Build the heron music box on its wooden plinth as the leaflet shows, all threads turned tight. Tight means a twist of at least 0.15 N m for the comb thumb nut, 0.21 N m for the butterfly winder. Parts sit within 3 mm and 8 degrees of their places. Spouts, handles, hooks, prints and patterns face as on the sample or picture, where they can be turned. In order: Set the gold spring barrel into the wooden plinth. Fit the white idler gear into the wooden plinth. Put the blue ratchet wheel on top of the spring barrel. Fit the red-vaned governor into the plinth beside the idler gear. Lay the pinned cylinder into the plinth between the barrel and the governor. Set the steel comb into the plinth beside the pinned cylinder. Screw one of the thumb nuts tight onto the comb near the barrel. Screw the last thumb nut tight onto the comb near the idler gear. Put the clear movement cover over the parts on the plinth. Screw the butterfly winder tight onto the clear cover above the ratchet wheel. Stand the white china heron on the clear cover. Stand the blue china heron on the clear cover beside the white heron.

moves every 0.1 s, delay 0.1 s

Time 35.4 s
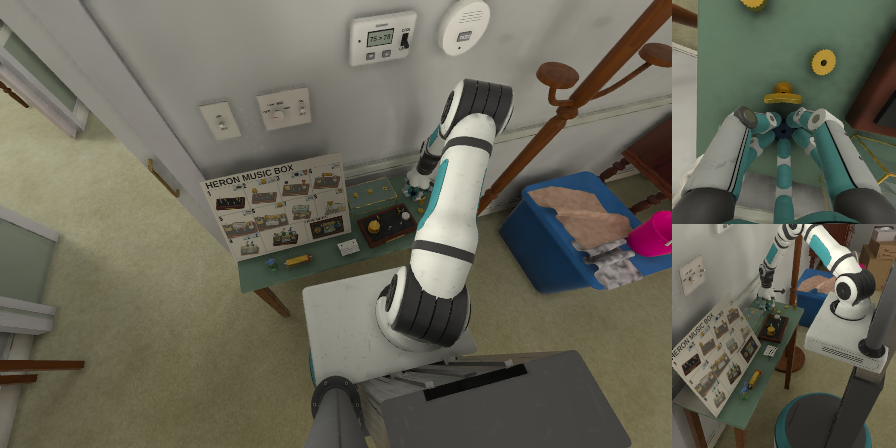C563 R576723407500600500405500530022t500481647i517494647m511515646r488516647l481494646e558578349

Rm495494496
Rl508502496
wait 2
R500492499
R499484499
R496473496500498500500
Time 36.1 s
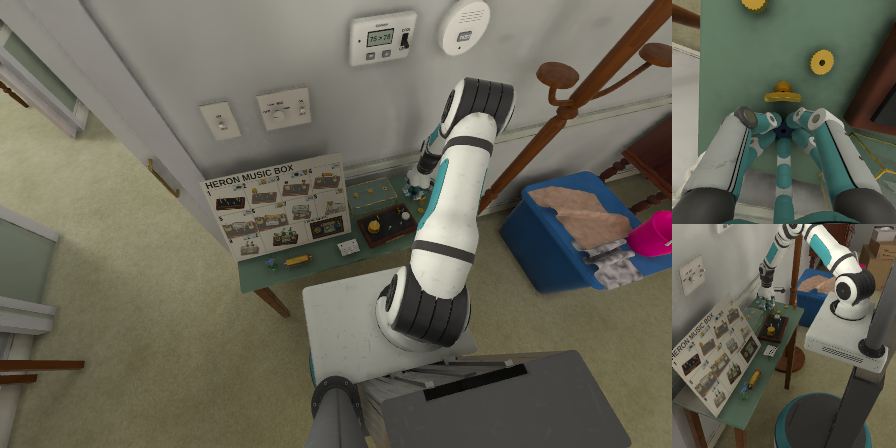C563 R576722407500600500405500530022t500481646i517494646m511515646r489516647l481494646e558577348

R491466491500496500500
R483464482500494500500
R475466474500491500500
R469471469500488500500
R467477467500487500500
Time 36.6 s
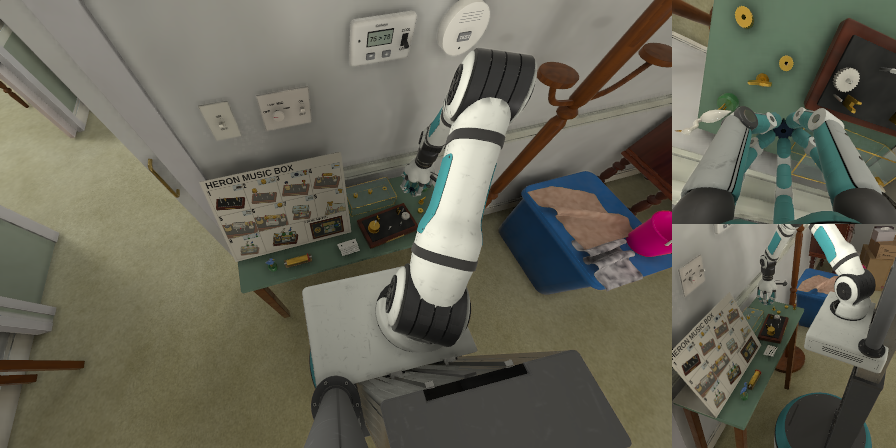C562 R568704398500600501402500519022t500481646i517494646m511515646r489516647l481494646e553561340

R465483465499487500500
R464486465499486500500
R464489464499486501500
R465490463500486501500
R465491464500486500500
